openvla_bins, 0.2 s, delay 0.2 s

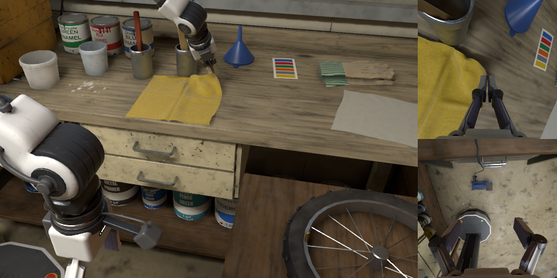R -162 201 570, 0 81 59, -22 58 -79, 96. L 9 -222 1221, 26 44 86, 93 -37 -9, 2. Camera 619, 0 -81 -59

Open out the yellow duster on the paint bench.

128 128 128 128 128 128 255 135 135 139 125 129 121 34
